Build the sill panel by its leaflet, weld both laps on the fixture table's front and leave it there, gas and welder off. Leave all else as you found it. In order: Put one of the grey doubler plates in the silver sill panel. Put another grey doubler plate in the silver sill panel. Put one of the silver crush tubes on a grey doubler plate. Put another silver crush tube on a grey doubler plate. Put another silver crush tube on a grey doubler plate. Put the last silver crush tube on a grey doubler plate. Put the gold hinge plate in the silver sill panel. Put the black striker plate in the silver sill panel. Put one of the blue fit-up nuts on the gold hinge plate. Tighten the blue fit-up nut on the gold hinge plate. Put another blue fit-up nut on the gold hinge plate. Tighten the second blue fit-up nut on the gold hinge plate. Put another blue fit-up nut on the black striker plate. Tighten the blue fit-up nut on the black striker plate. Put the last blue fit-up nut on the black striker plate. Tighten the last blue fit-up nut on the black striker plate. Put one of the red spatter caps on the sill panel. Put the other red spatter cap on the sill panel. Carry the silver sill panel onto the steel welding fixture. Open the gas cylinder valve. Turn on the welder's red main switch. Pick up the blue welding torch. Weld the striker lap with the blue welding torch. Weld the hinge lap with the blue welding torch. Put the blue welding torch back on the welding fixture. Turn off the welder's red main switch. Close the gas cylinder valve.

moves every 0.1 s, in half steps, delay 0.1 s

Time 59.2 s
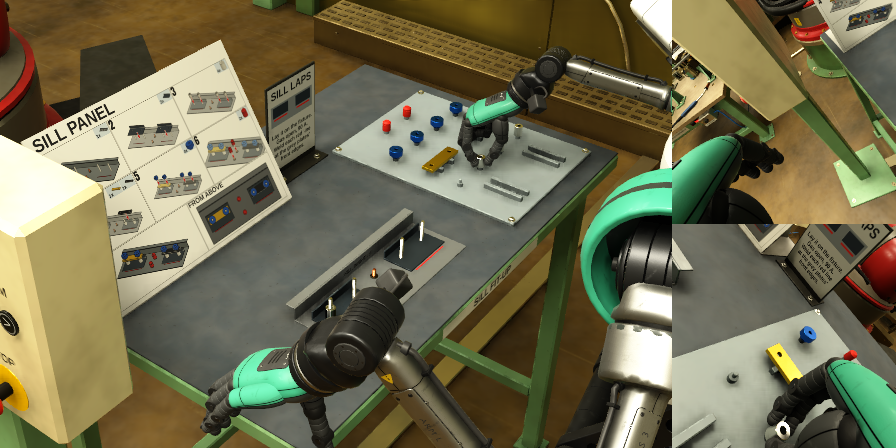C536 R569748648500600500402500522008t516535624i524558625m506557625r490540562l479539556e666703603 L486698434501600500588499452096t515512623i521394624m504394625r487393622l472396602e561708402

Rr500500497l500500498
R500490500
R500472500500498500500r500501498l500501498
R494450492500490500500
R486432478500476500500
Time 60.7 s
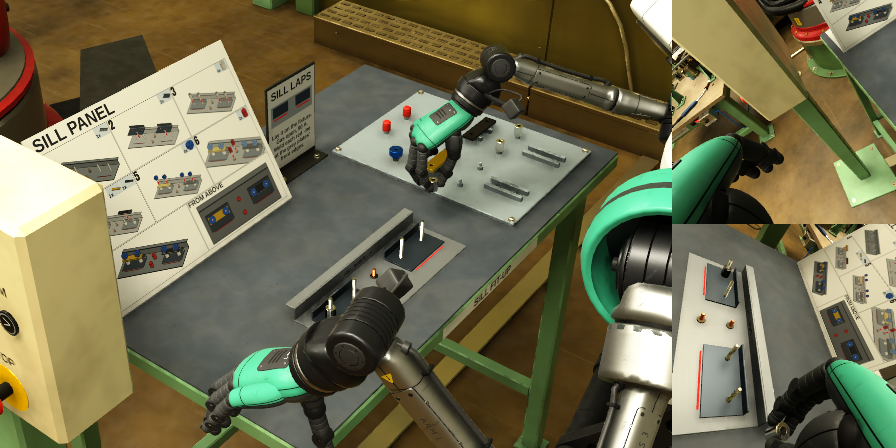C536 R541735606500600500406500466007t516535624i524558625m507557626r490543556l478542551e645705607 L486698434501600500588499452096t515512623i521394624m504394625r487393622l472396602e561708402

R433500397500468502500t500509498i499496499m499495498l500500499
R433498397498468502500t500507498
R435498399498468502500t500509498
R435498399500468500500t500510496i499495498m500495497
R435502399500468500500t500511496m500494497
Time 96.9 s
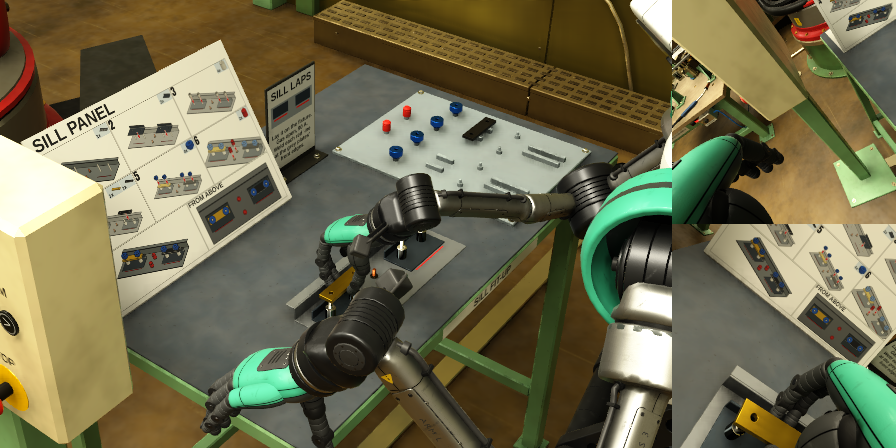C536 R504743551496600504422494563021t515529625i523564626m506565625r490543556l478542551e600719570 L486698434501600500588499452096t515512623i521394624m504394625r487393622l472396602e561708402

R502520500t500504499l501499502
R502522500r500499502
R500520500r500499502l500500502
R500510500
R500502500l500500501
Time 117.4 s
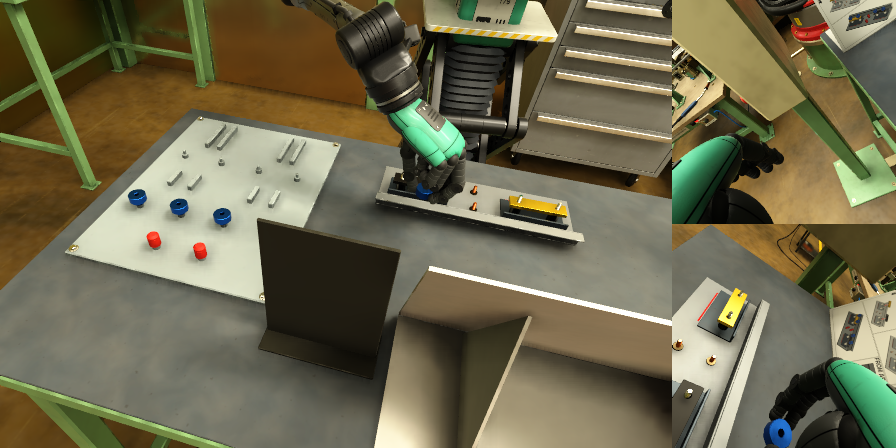C544 R542596370499600500592500461018t515530624i524563625m506563626r490543556l478541551e488548454 L701559407499600501510499599096t515512623i521394624m504394625r487393622l472396602e701569489

R602498514501462498500
R600498514501462498500
R600500514500462500500
R600500514500462500500
R602500514500462500500e571494460
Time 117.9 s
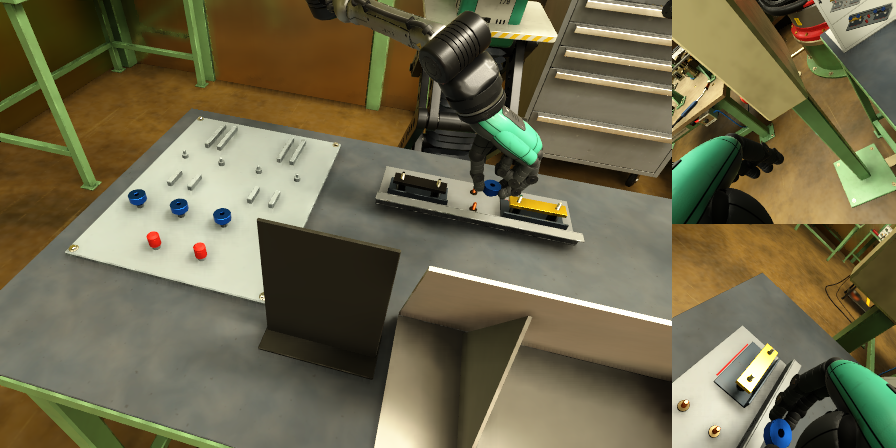C544 R565596373500600500599500490018t515530624i524563625m506563626r490543556l478541551e499550446 L701559407499600501510499599096t515512623i521394624m504394625r487393622l472396602e701568489

R600500514500462500500e576490462
R599504513498462499500e584490465
R592512512498462499500e588492471
R576516510500468500500
R553518509500478500500
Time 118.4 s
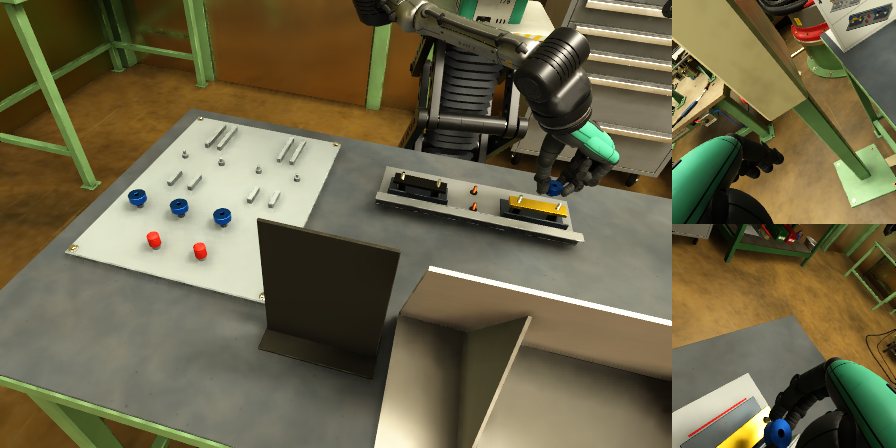C544 R589598376500600500597500523018t515530624i524563625m506563626r490543556l478541551e519548437 L701559407499600501510499599096t515512623i521394624m504394625r487393622l472396602e701568490

R526514504
R506508500498496499500
hold
hold
hold
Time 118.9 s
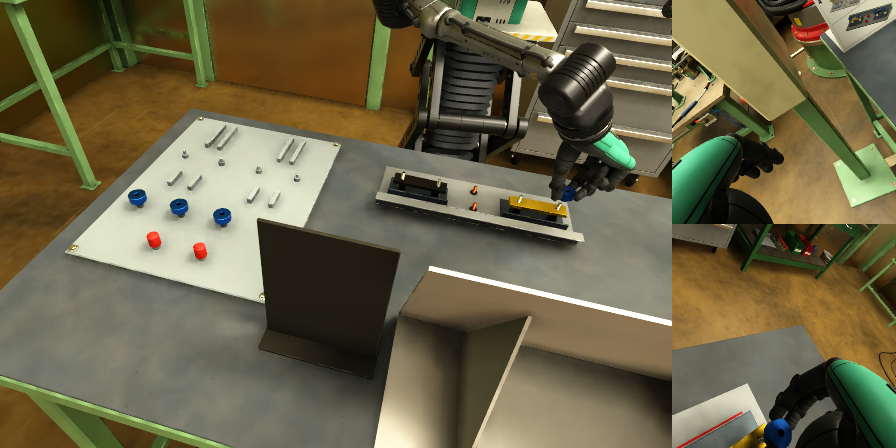C544 R594600377500600500595500530018t515530624i524563625m506563626r490543556l478541551e527548435 L701559407499600501510499599096t515512623i521394624m504394625r487393622l472396602e701568490

R500504500
R500510500t501513496m499492497
R499512502t502514496
R499510502i499494499
R500508500
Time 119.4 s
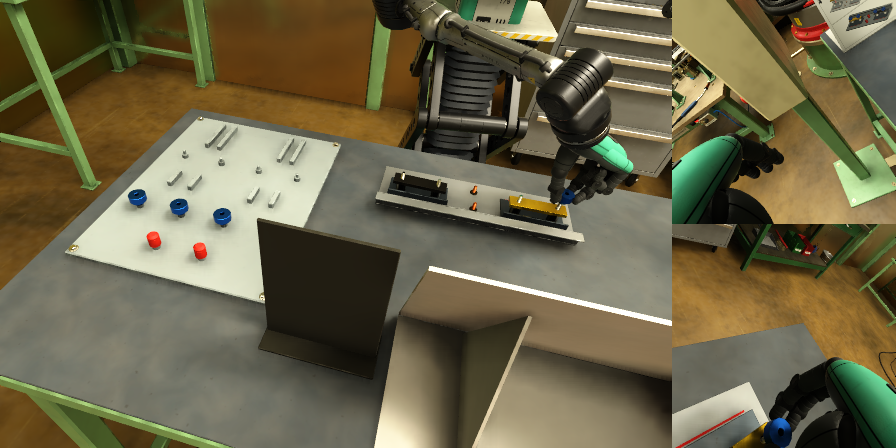C544 R594602377500600500595500530017t516530624i524563625m505562625r490543556l478541551e527549436 L701559407499600501510499599096t515512623i521394624m504394625r487393622l472396602e701568490

R500510500t500513496
R500512500
R500514500500504500500t500512497m501494497
R500508500500522500500t500511497i499494498
R500504500500546500500t500511497i499495498m500495498
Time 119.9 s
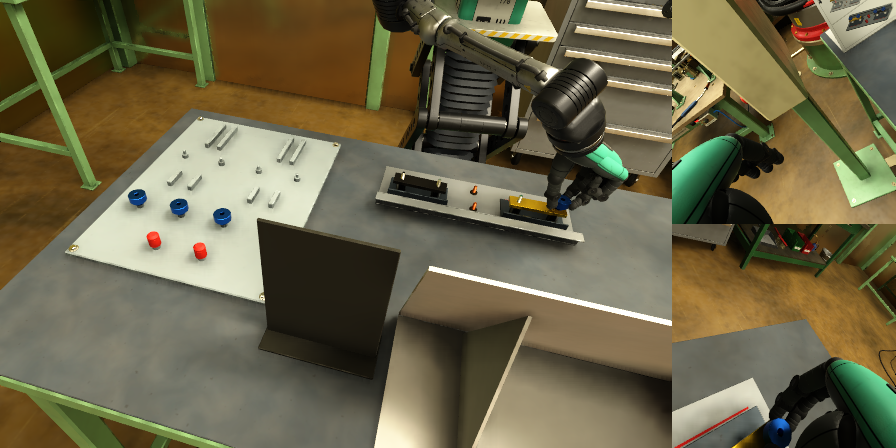C544 R594605376500600500596500528017t515530624i524563625m506561625r490543556l478541551e528549436 L701559407499600501510499599096t515512623i521394624m504394625r487393622l472396602e701568489

R499502502500576500500t500511497i499496499
R500502500500598500500t501512497m500495498
R500502500500606500500t501513497i499495499m500494498
R500502500500604500500
R500502500500602500500t502512497
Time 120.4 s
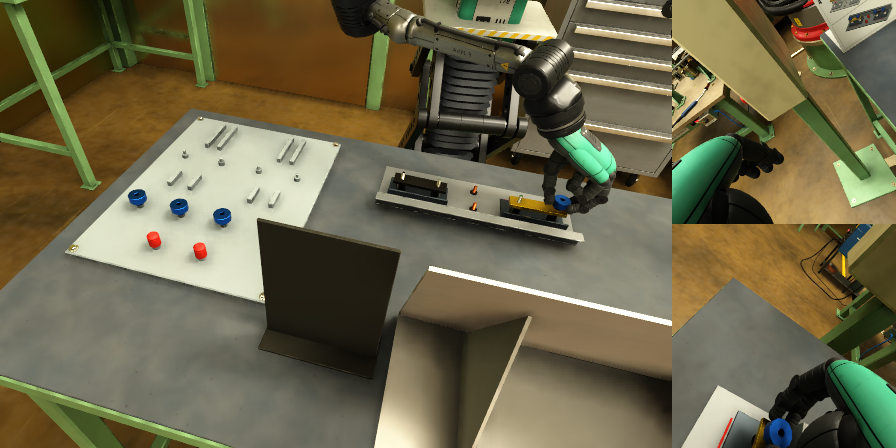C544 R594605377499600500591501458017t514530624i524563625m506562625r490543556l478541551e513555442 L701558407499600501510499599096t515512623i521394624m504394625r487393622l472396602e701568490

R500502500498604499500t502511497m500495498
R500504500498608499500t502508498i499497499m500496498
R500502500498612499500
R500502500500616500500t502507498m500496499
R501502498499618502500t502509498
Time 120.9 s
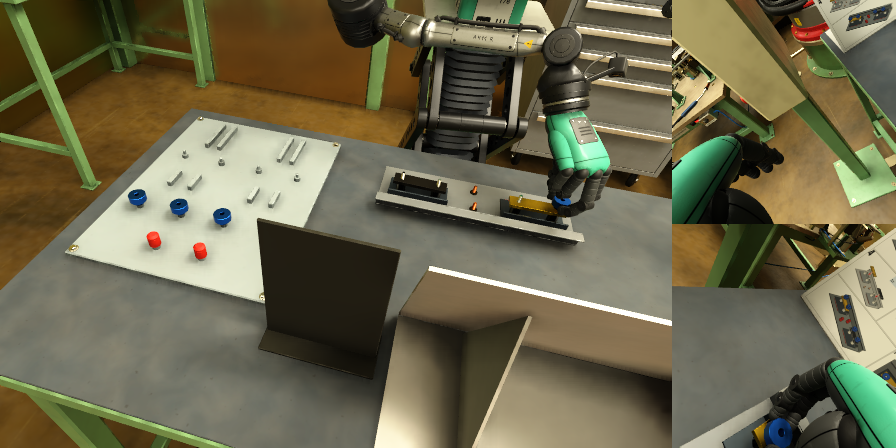C544 R594605377501600500522500402018t515530624i524563625m506562625r490543556l478541551e513560445 L701558407499600501510499599096t515512623i521394624m504394625r487393622l472396602e701568490

R501502498501618503500t502510497i499495499m500495498
R500502500501618503500t502512497e613502489
R500502500501606503500e601480481
R500502500500582504500e574464479
R499502502499552502500e546466482
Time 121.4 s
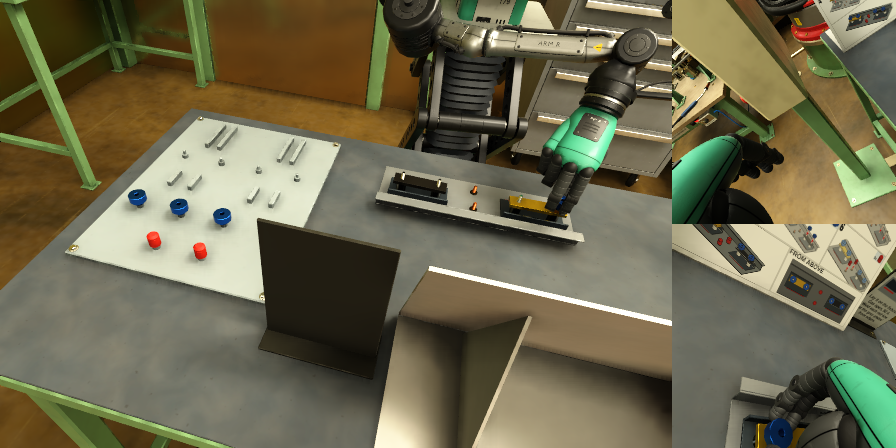C544 R594605377501600500433501426017t514530624i524563626m505562625r490543556l478541551e537563443 L701559407499600501510499599096t515512623i521394624m504394625r487393622l472396602e701569489

R499502502499526502500
hold
hold
Rt502510497
R500502500502496501500t502508498i499496499m500496499
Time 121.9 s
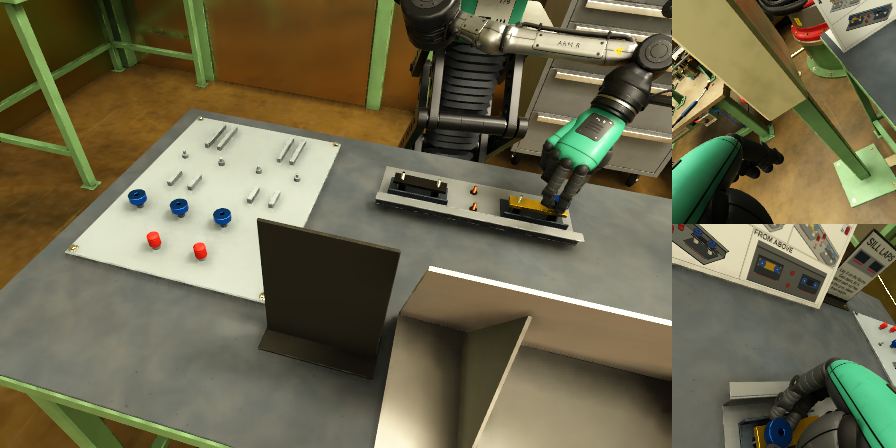C544 R594605377500600499421500438017t515530624i524563626m505562625r490543556l478541551e543558441 L701559407499600501510499599096t515512623i521394624m504394625r487393622l472396602e701568490

R500500500502480501500t501503500i500499500m500498500e475492492
R500500500500460500500t500499500i500501500m500501500e451488488
R499500497500432500500i500501500
R499500497501408498500t500498500i500502500m500502500
R500498500501396498500t500498500i500502500m500502500
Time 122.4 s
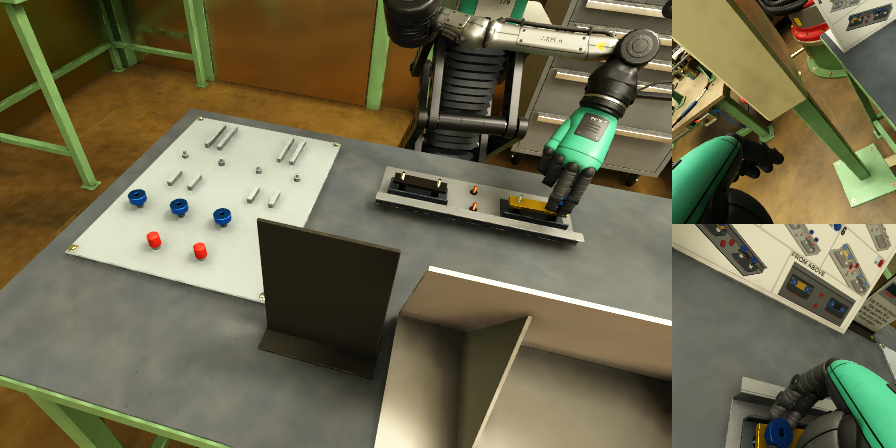C544 R594605377500600500447500415021t515528624i524564626m505564625r490543556l478541551e535557439 L701559407499600501510499599096t515512623i521394624m504394625r487393622l472396602e701568489

R497498501500394500500t499497500i500504500m500504500
R498496499500392500500t499497500
R498498499500392500500t500499500i500503500r500499502l500499502
R500498500501392498500m501501500r500498506l500498505e439472507
R498498499501394498500r500499504l500499504
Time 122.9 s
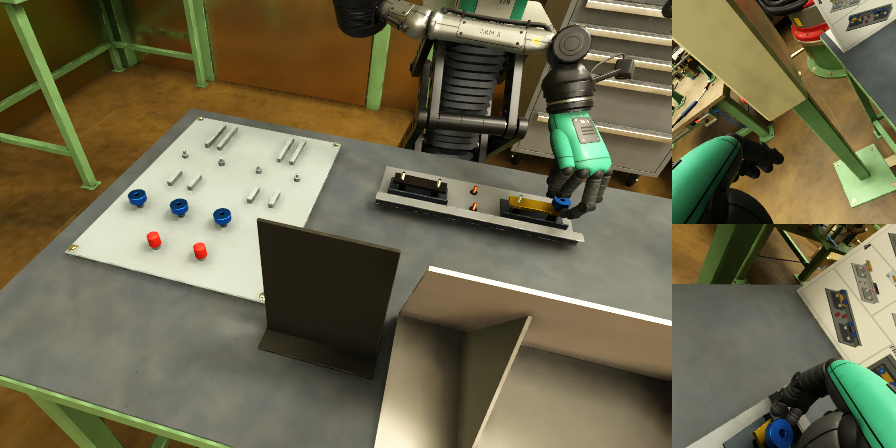C544 R594605377499600500535501406029t515525624i524569626m505568625r490542557l478541552e513555442 L701558407499600501510499599096t515512623i521394624m504394625r487393622l472396602e701568489

R499498497500398496500r500497504
R499496497500402496500i500499500r500498504l500500502
R499496497499404497500
R501496498501404498500
R503498499501402498500t500505500i500494500m500495500r500501502l501499503
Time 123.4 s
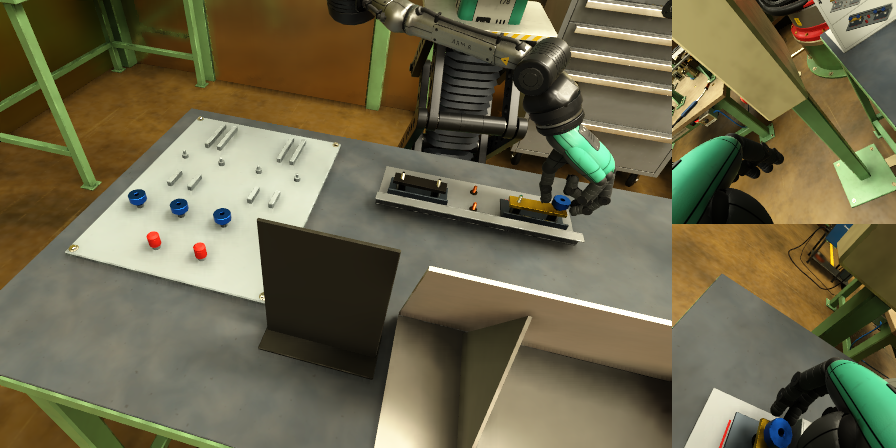C544 R594605377499600499594501466028t515525624i524569626m506569625r490539564l478540557e509549440 L701558407499600501510499599096t515512623i521394624m504394625r487393622l472396602e701569489

R501498498501398498500
R500498500501404498500t500505500m500495500
R501498503501426498500t500503499i499498499m500499499
R502498501500462500500t500508497i499496498m500498498r500500498l500501498
R502498501499506502500t500514496i499494498m500496498r500500497l501500497
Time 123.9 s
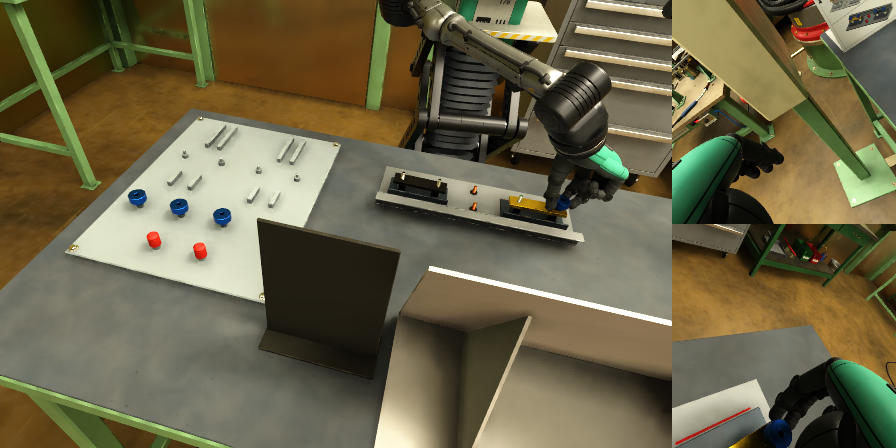C544 R594605377501600500592499539020t516528625i523563625m506564625r490540566l479539559e529547435 L701559407499600501510499599096t515512623i521394624m504394625r487393622l472396602e701568489

R501498498499548502500r500500497l501500497e439512511
R501498498499582502500t499514496m500496499r500500497l501501497
R500498500500598500500t500514496i499495498m500495498r500500497l501500498
R500500500498600499500i499494498m499494498r500500497l500500498
R501500498498598499500r500500497l500500498
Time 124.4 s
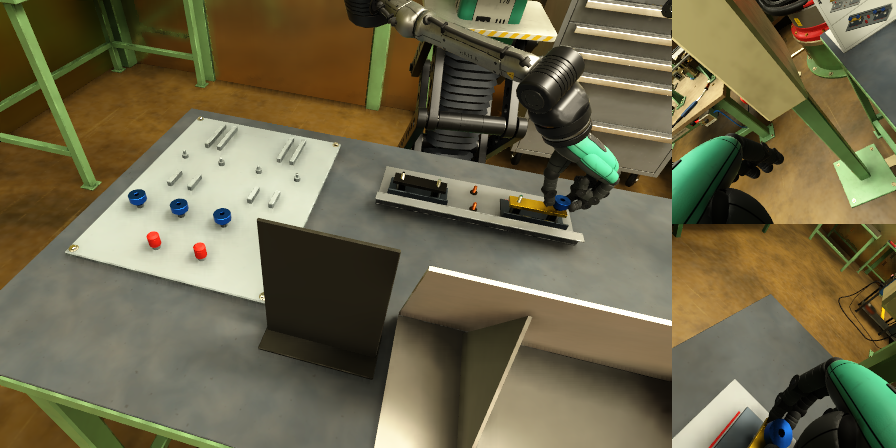C544 R594605377500600500599501485018t515530624i524562625m507563625r490540561l479539555e517549438 L701558407499600501510499599096t515512623i521394624m504394625r487393622l472396602e701568490

R501498498500596500500l500500498
R501498498501596498500r500501497l500501498
R501500498500598500500
R501500498500604500500
R499498497500608500500t501514496i499495499r499501499l500501499
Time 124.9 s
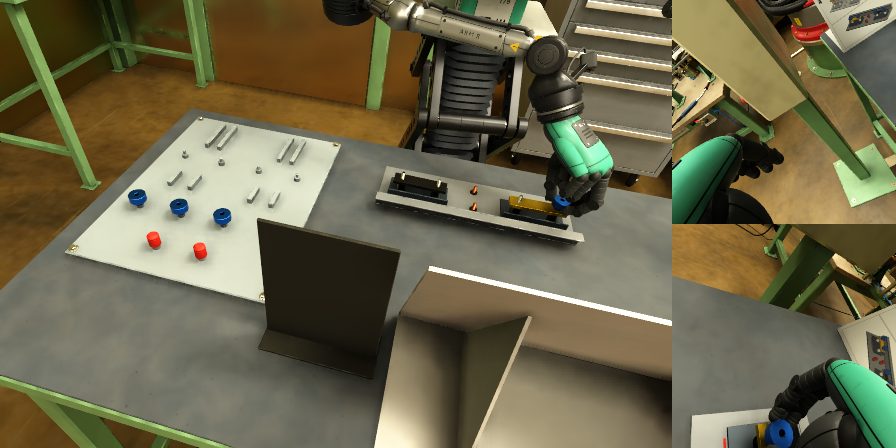C544 R594605377500600500556500417018t515530624i524561625m506563625r491541557l479540552e508550442 L701559407499600501510499599096t515512623i521394624m504394625r487393622l472396602e701568490

R499498497500610500500
R498498499501608503500
R498498499501608503500r500502499l500501500
R498500499501610503500e604510489
R500498500501608503500
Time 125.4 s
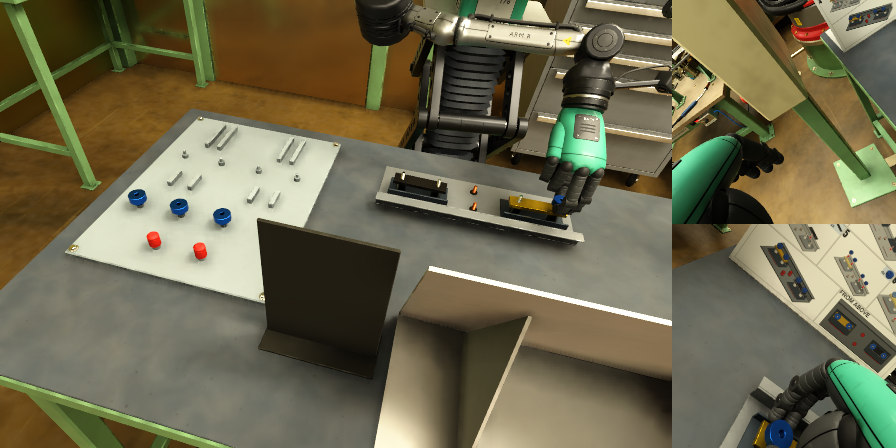C544 R594605377501600500468500405018t514529624i524561625m506563625r490543556l478542551e523557440 L701559407499600501510499599096t515512623i521394624m504394625r487393622l472396602e701568490

R499498502503588503500e589484489
R498500504503562503500e562472487
R498498504501534503500
Rt503513497i499496499
hold
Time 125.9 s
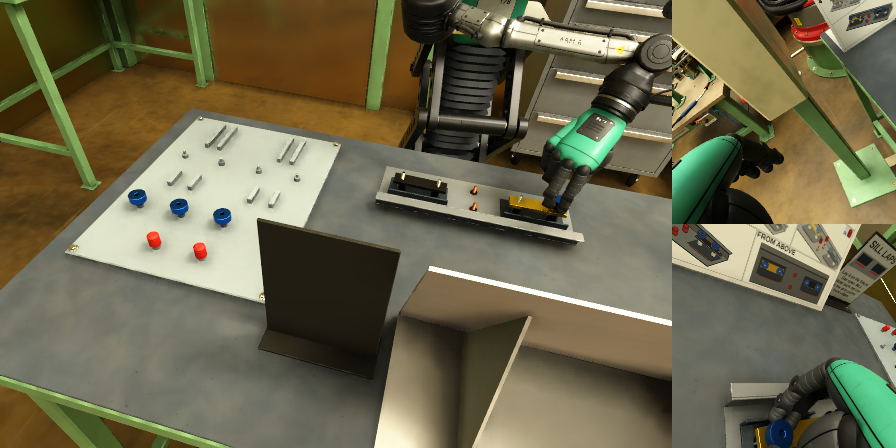C544 R594605376500600499422500438018t514530624i524561625m506563625r490543556l478542551e541554438 L701559407499600501510499599096t515512623i521394624m504394625r487393622l472396602e701568489

R499500502502500501500
Rt501511497
Rt500509497m500495498
R497498501500490500500t500505499i500498499m500497499e487492495
R497498501500472500500t500501500i500499500m500499500e464488492
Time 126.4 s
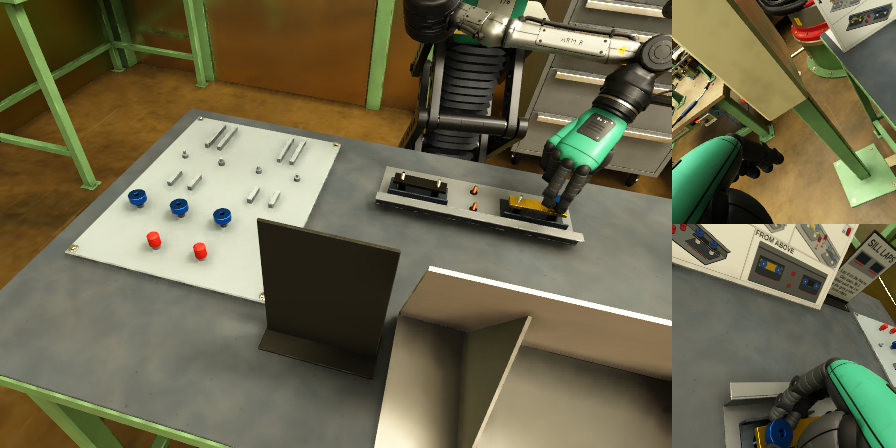C544 R594605377500600500422500438018t515530624i524562626m506564625r490543556l478542551e542554438 L701559407499600501510499599096t515512623i521394624m504394625r487393622l472396602e701568489

R497498501500446500500t500499500i500501500m500501500
R500500500500420500500t500499500i500502500m500502500
R500500500501402498500t499499500i500502500m500503500e402490502
R498500499501394498500t499498500i500503500m500503500
R498498499500392500500t500497500i500503500m500504500
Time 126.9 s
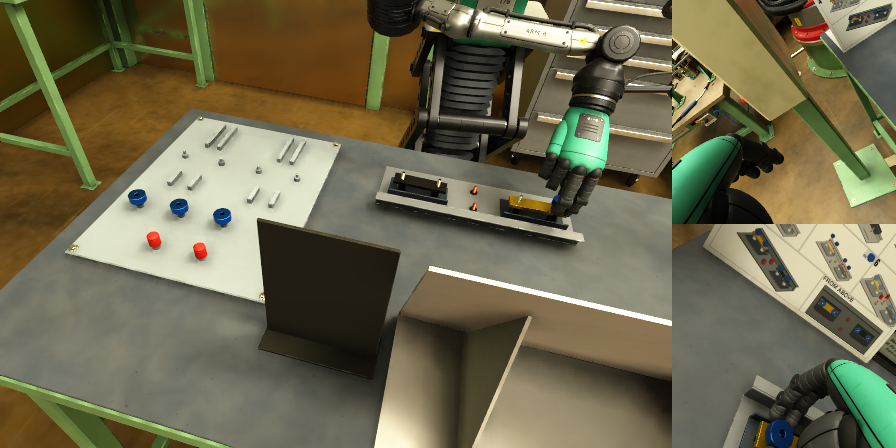C544 R594605377500600500471500404023t516527625i524565626m506566625r490543556l478542551e526552437 L701559407499600501510499599096t515512623i521394624m504394625r487393622l472396602e701568489

R499500502500392500500i500503500m500501500e418476514
R500498500501392498500i500503500m500501500r500499502l500499501
R500498500501394498500r500496504l501498505
R500498500499398497500t499500500i500501500r500499505l500499503
R499498497500406496500r500499503l501498503
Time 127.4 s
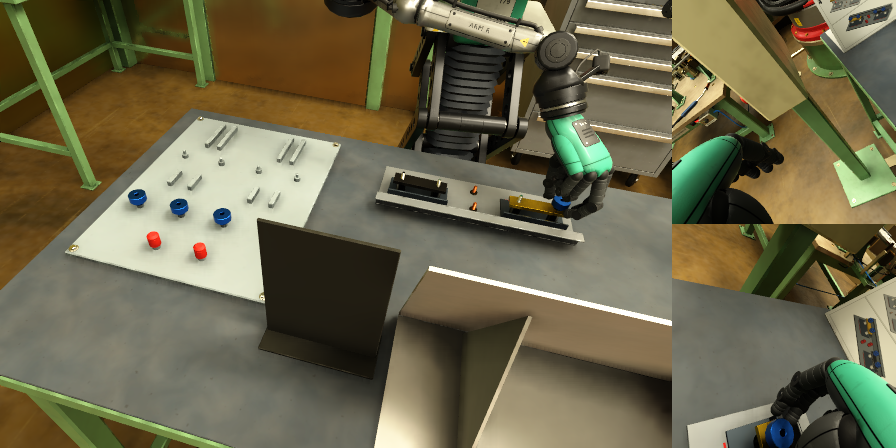C544 R594605377498600500559501419029t516525625i524569626m506569625r490541559l478540554e509546440 L701559407499600501510499599096t515512623i521394624m504394625r487393622l472396602e701568489

R499496497502412496500r500500502l501498503
R501496498501412498500m501500500r500500502
R501496498501408498500r500500502l500500502
R501498498501404498500t500506500i500494500m500495500r500500504l500501503
R503500499501398498500
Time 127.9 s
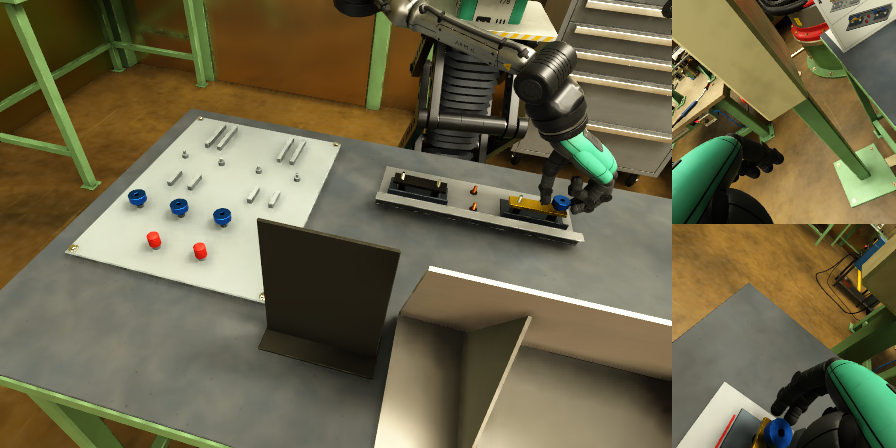C544 R594605377499600500599501484029t515525625i524569626m507568625r490541563l479539558e512545438 L701559407499600501510499599096t515512623i521394624m504394625r487393622l472396602e701568489

R502500501499408497500t500505500i500494500m500495500
R504498502501428498500t500503499i500499499m500500499
R501498503500466500500t501509497i499497498m500499499r500500498l500500498
R500498500499510502500t501513496i499495498m500497498r500500497
R498500499499552502500t501515496i499495499r500500497l501500497e426508511
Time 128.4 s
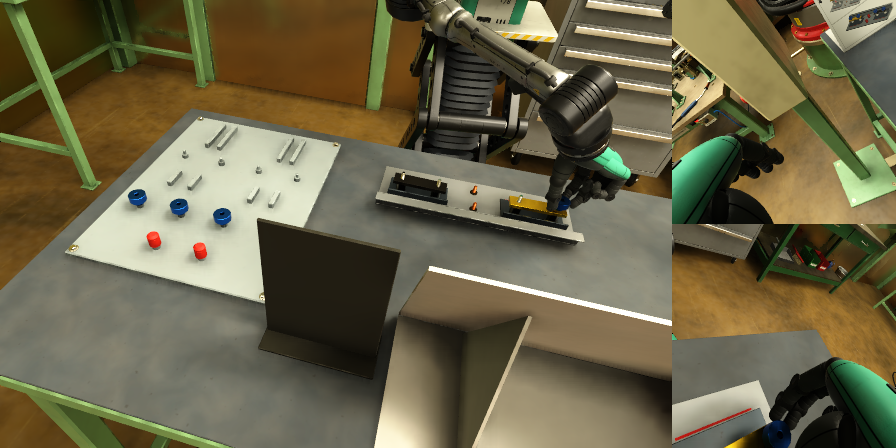C544 R594605377501600500592499540020t515528625i524563625m506563624r490541565l479539559e532544434 L701559407499600501510499599096t515512623i521394624m504394625r487393622l472396602e701568489

R500498500499584502500m500497499r500500497
R499498502500598500500t502514496i499493498m500497499r500500497l501501498
R502498501498596499500i499492498m500496499r500500497l500500498
R502498501498590499500r500500497l500500498
R502498501500588500500t504514496l500500498
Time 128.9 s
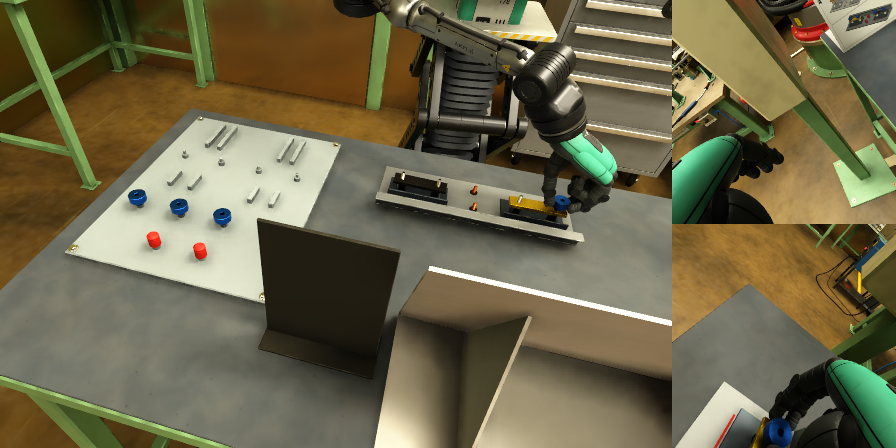C544 R594605377499600500595501469017t513530624i524562625m506562624r490540560l479540555e512545438 L701558407499600501510499599096t515512623i521394624m504394625r487393622l472396602e701568489

R502498501500588500500r500501497l500501498
R502500501500590500500
R502498501498596499500t505514496l500501498
R502498501499602502500
R503498499499606502500r499501499
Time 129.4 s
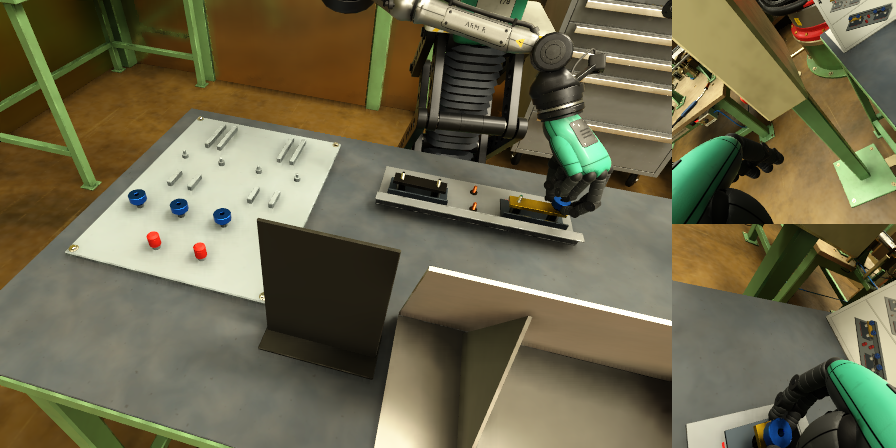C544 R594605377501600500546500411017t513530624i524563625m506562624r490541557l478541552e507545439 L701559407499600501510499599096t515512623i521394624m504394625r487393622l472396602e701568489

R503498499499608502500
R503498499499608502500e588520487
R503498499501608503500
R503498499501608503500
R503498499500596504500t506514497r500501499l500501499e601508497
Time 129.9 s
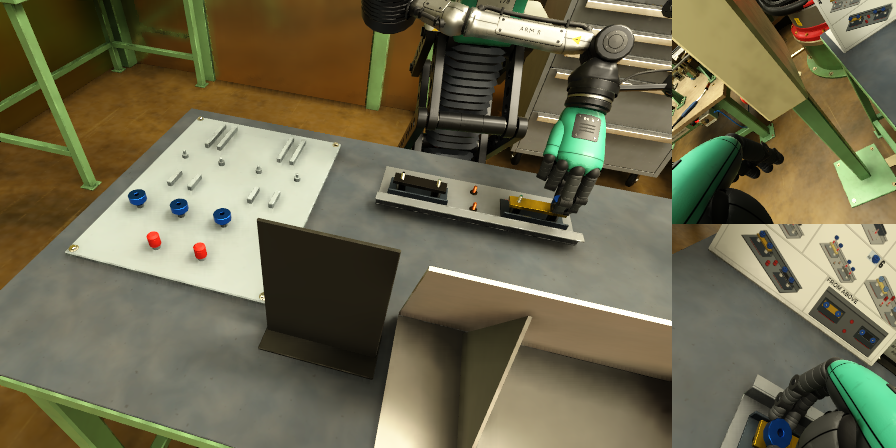C544 R594605377502600500457501410018t514530624i524562625m506562624r490542556l478541552e524551437 L701558407499600501510499599096t515512623i521394624m504394625r487393622l472396602e701568490

R502498501500572504500e578488494
R502498501501544503500
R500498500501522503500t506512497i498494498e524484495
Rt506510497m499498499
R501498498t505508498i499495499
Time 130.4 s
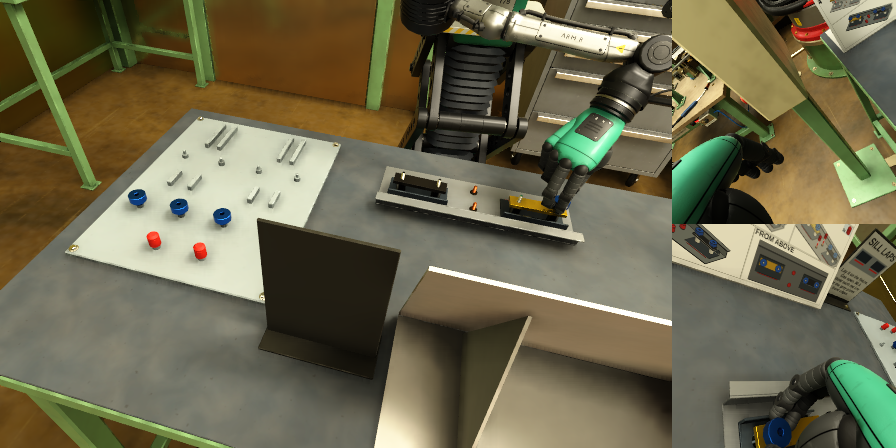C544 R594605377500600500422500438018t515530625i524563625m506562624r490543555l478542551e540550436 L701559407499600501510499599096t515512623i521394624m504394625r487393622l472396602e701568489

Rt504507498m500499500
R501498498500496500500t503506499
R501498498500478500500t501502500i500498500e478490495
R501500498500456500500t500499500i500501500m500500499
R501500498500428500500m500501500
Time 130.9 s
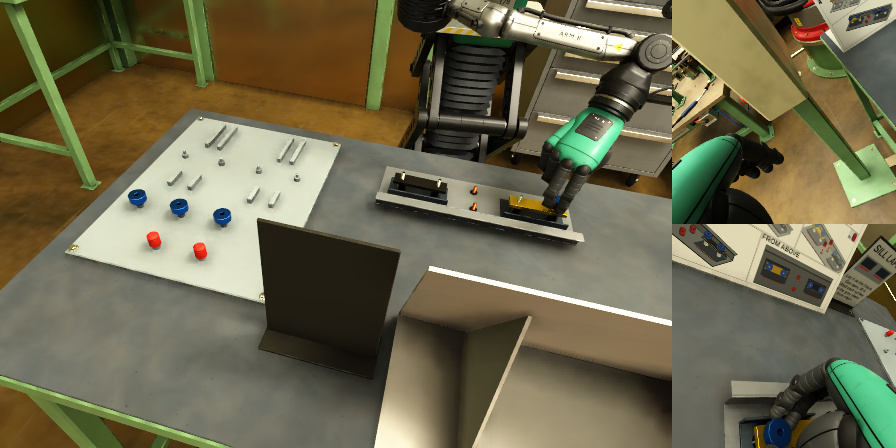C544 R594605377500600499427500431020t516529625i524564626m506563625r490543555l478542551e539549435 L701558407499600501510499599096t515512623i521394624m504394625r487393622l472396602e701569489

R500500500502408501500t500499500i499502500m500502500e409486501
R498498499500396500500t500498500i500503500m500502500
R498500499500394500500t500496500i500504500m500503500e407476509
R497500501500392500500m500502500
R497498501500394500500r500500501
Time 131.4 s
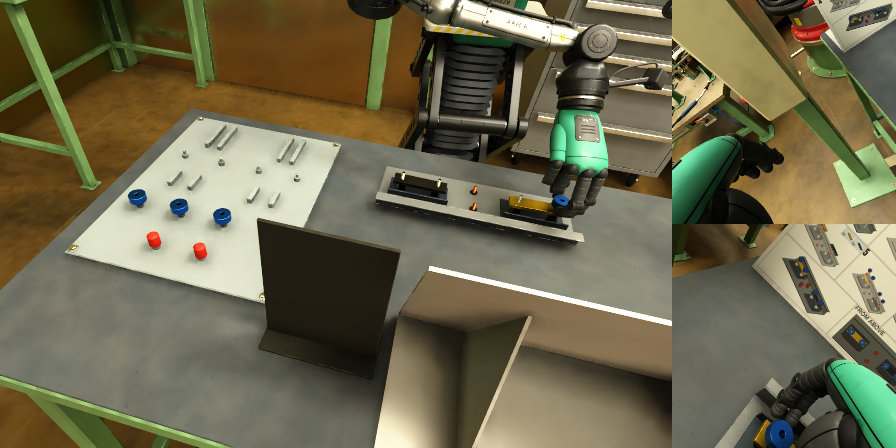C544 R594605377500600500501500400027t516525625i523568626m506567625r490543555l478542551e518545436 L701559407499600501510499599096t515512623i521394624m504394625r487393622l472396602e701568489

R498500499501396498500r500499502l500499501
R498500499501400498500m500501501r500498506l500498503e465474505
R497498497501408498500r500499504l500499505
R497496497501414498500r500499506l501499503
R499498497501416498500m500501500r500499505l501498504
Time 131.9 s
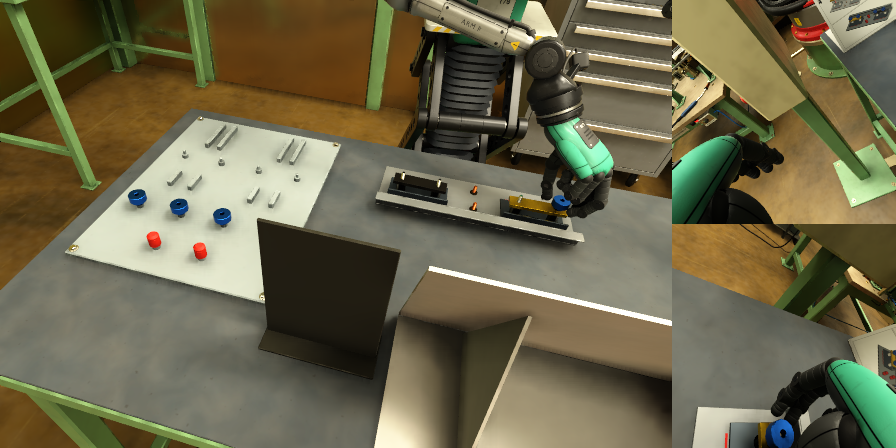C544 R594605377499600500581501441029t515524625i523569626m506568625r490541561l478540555e507539438 L701559407499600501510499599096t515512623i521394624m504394625r487393622l472396602e701568489

R501500498501414498500t500501500
R501500498501412498500t500503500i500497500m500498500r500500503l501499504
R500500500501406498500t500507500i500493500m500495500
R500500500500400500500
R502498501500412500500t500504499i500497499m500499499
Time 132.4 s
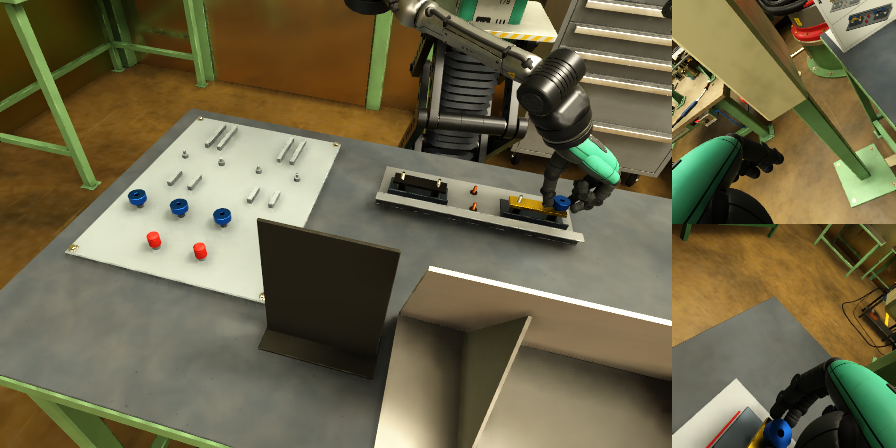C544 R594605377500600500600500506022t516528625i524565626m506565625r490540566l479539560e516544436 L701559407499600501510499599096t515512623i521394624m504394625r487393622l472396602e701568489

R501498503500436500500t500507498i500496498m500498499r500500498l500501499
R500498500500480500500t500513496i499495498m500496498r500500497l500500497
R500498500499522502500t500515495i499495498m500495498r500500497l501500497e469498502
R501498498499564502500r500500497l501500497
R501498498499590502500r500500497l501501497
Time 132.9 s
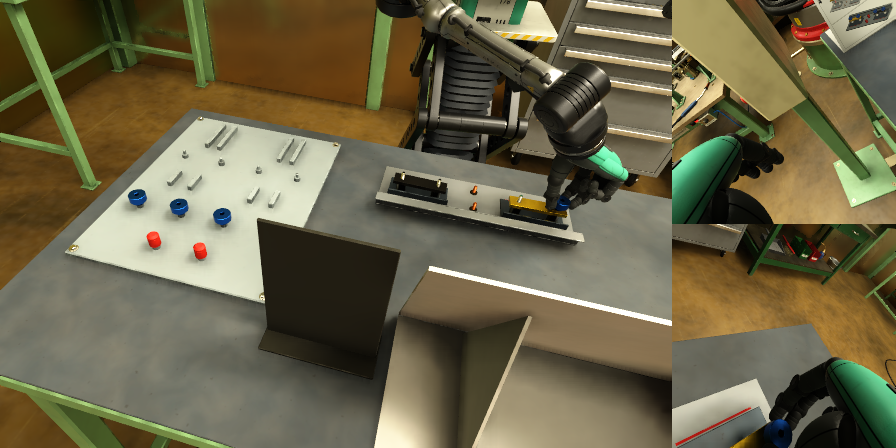C544 R594605377500600500596500529018t517530624i523562625m506563624r490540563l479539557e528543434 L701559407499600501510499599096t515512623i521394624m504394625r487393622l472396602e701568489

R501498498500598500500i499495499r500500497e405488519
R501498498498592499500r500500497l500500498
R501498498498586499500r500501497l500500498
R501498498500584500500l500500498e469478507
R500498500500584500500
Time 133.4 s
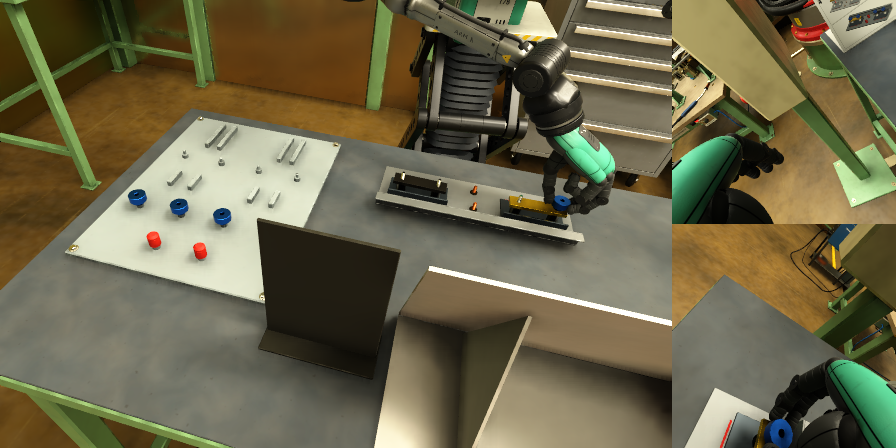C544 R594605377500600500588500453018t517530624i523562625m506563624r490541559l479540553e508540437 L701559407499600501510499599096t515512623i521394624m504394625r487393622l472396602e701569489

R500500500500588500500r500501498l500501499
R501498498500594500500
R501498498500600500500
R499498497500604500500m500495498r499501499l500501499
R499498497499608502500e571522486
